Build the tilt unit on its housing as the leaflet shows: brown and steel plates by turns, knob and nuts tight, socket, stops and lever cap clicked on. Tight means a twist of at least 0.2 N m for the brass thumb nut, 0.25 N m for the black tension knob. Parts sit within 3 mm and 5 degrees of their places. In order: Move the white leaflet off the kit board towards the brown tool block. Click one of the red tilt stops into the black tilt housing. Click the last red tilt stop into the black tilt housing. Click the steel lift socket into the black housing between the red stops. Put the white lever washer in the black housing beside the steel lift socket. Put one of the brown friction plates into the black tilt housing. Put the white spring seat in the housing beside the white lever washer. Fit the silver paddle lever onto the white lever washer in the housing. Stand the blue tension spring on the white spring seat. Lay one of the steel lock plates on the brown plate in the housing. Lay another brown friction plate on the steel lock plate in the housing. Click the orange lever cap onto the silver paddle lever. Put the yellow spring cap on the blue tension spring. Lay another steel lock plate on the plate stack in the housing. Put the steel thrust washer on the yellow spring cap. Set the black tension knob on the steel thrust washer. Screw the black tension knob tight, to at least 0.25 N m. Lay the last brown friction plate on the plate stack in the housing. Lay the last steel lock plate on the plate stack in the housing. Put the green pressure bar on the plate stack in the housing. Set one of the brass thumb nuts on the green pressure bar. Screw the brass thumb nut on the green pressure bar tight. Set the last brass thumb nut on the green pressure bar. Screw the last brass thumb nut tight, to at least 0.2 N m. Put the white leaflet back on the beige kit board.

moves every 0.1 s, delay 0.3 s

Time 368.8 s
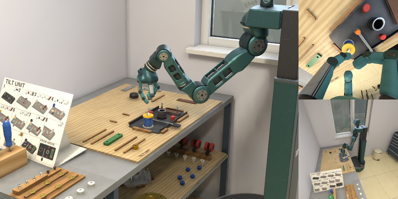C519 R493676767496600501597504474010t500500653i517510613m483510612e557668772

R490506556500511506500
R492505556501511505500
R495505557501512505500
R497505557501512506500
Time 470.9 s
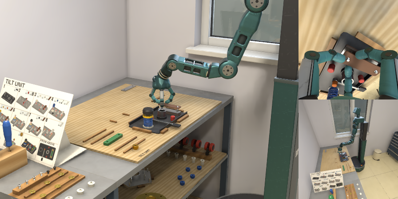C519 R515698809504600500586497449031t500483631i524514636m476514636e593642790

R500502500
hold
hold
Rt500500501
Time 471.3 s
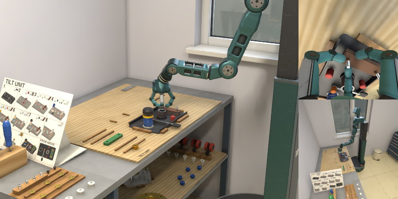C519 R515701809504600500586497449031t500483631i524514636m476514636e593642790

Rt500497502i490494494m510494494
Rt500491504i497498498m503498498
Rt500487504i502501500m498501500
Rt500489504i503502500m497501500
Rt500493502
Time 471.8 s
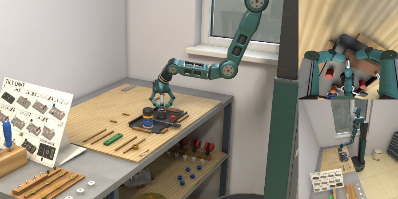C519 R515701809503600500586497449035t500478634i524514636m476514636e593643790

Rt500498500
hold
Rt500501500
hold
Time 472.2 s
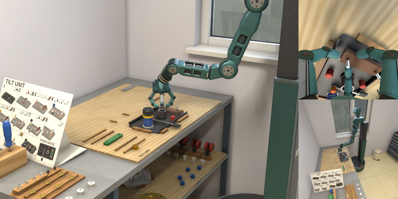C519 R515701809504600500586497449044t500470636i527515637m474515636e593643790

hold
R500490500
R500479500
R500473500
R500473500
R500473500
R500476500
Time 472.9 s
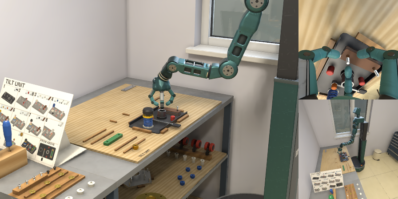C519 R515696809503600500586497448044t500470636i527515637m474515636e593642790

R499485500
hold
hold
hold
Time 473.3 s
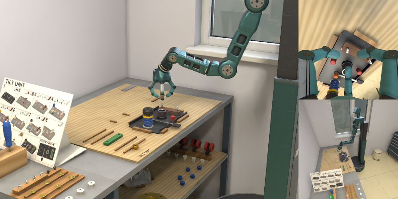C519 R515685809503600500586497449044t500470636i527515637m474515636e592642790

Rt500503502i499499502m501499502
Rt500516508i498499511m503498511
Rt500535509i494497520m507496520
Rt500549502i490494520m509495520
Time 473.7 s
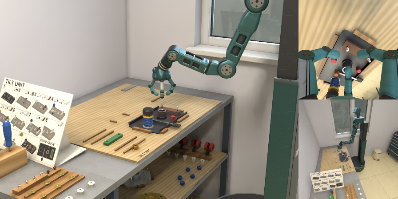C519 R515685809504600500586497449042t500472638i526515638m474515638e591642790

Rt500548490i491495512m509495512
Rt500530488i492495504
Rt500510494
Rt500499501i496498499m503498499
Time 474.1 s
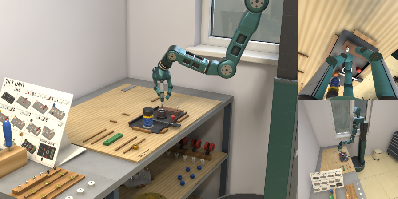C519 R515685809504600500586497449030t500521645i521512661m479512661e591642790

Rt500494504i495497491m510494489
Rt500484509i492495474m505497475
Rt500473513i500500460m498501460
Rt500475511i507504465m490506464
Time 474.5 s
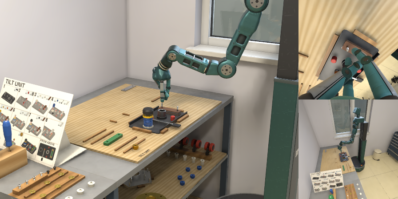C519 R515685809504600500586497449023t500530640i514508659m488507658e591642790

Rt500477512m494503478
Rt500485508i499499484m498501487
Rt500495502i502501495
Rt500497501i502501498
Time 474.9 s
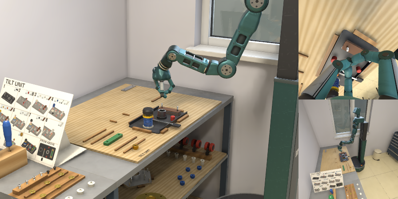C519 R515685809504600500586497449010t500505651i515508618m484509617e591642790

R496494504500501502500
R488485511501503504500t500499500
R477480521501504507500
R469482530502506509500
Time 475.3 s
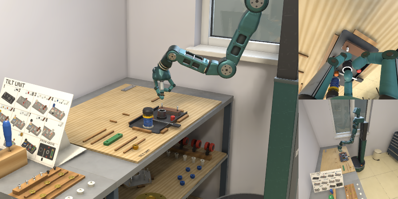C519 R514683810502600500585498448009t500500653i516510613m483510613e591642790

R465485536503507510500
R465486540504507511500
R466487542504507512500
R468488543504507512500
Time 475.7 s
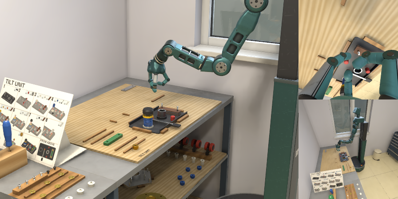C519 R502677820491600502581509442009t500500653i517510613m483510613e584638794

R470488544504507512500
R471488545504507511500
R473488546505507511500
R475487547505507511500
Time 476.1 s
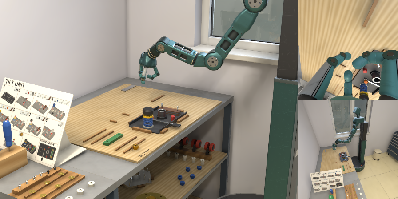C519 R488671839476597509572524435009t500500653i517510613m483510613e576633801

R477486547505507510500
R478484548505507510500
R480483548505506510500
R482482548505506510500
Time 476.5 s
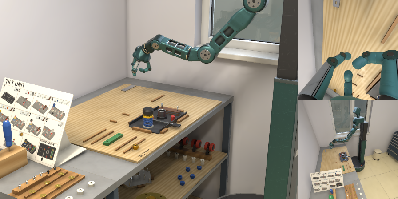C519 R477666859463591518560538430009t500500653i517510613m483510613e568626809

R484479547506506509500
R486475547506506509500
R489470544505506508500
R491465540504505507500
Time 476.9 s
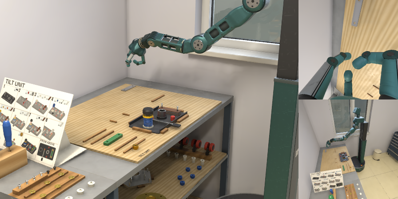C519 R468658879454584528548550428009t500500653i517510613m483510613e561614818

R493460531504504506500
R495458521
R498467511501501502500
R499483504
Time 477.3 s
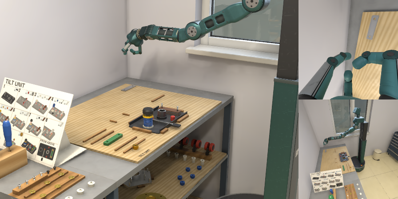C519 R464643896448577536537559428009t500500653i517510613m483510613e556600827

hold
R500500499
hold
hold
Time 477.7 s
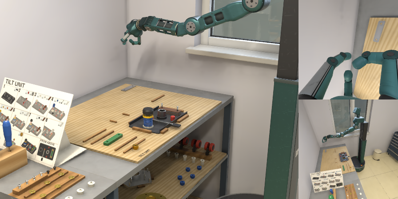C519 R463635899447576538535560429009t500500653i517510613m483510613e555598829

hold
R500501500
R500504500e500504500
R500509500e500509500
R500515500e500515500
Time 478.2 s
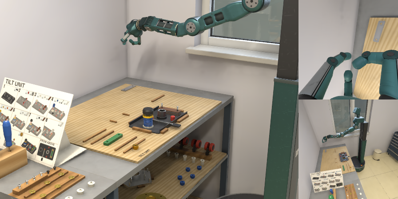C519 R464635899447576538535560429009t500500653i517510613m483510613e556598828

R500519500e499518500
R500523500e499519500
R500525500e499518500
R499521500e499518500
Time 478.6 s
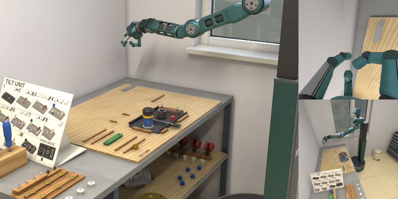C519 R464641899447576538535560429009t500500653i517510613m483510613e556604828

R500520500e499520500
R500519500e500520500
R500520500e500520500
R500520500e499520500
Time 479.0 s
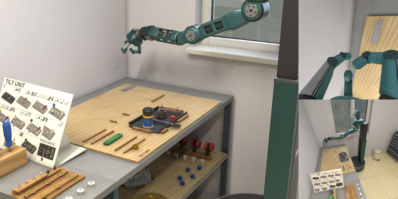C519 R463649899447576538535560429009t500500653i517510613m483510613e555612828

R500520500e500520500
R500520500e500520500
R500519500e500520500
R500519500e500520500
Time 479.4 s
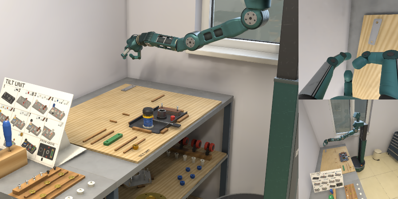C519 R463658899447576538535560429009t500500653i517510613m483510613e556620828

R500520500e499520500
R500521500e500520500
R500520500e500520500
R500518500e500520500
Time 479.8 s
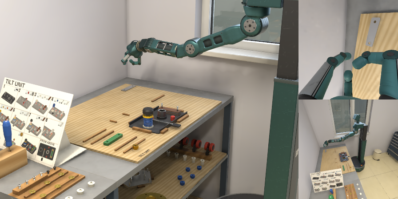C519 R463666899447576538535560429009t500500653i517510613m483510613e556629828

R500520500e500520500
R500521500e500520500
R500521500e500520500
R500520500e500520500
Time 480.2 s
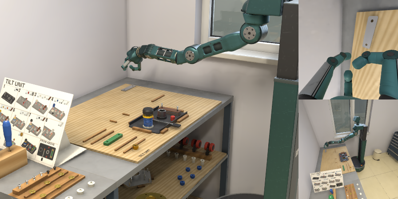C519 R463675899447576538535560429009t500500653i517510613m483510613e555637828

R500519500e500520500
R500519500e500521500
R500520500e500521500
R500521500e500521500
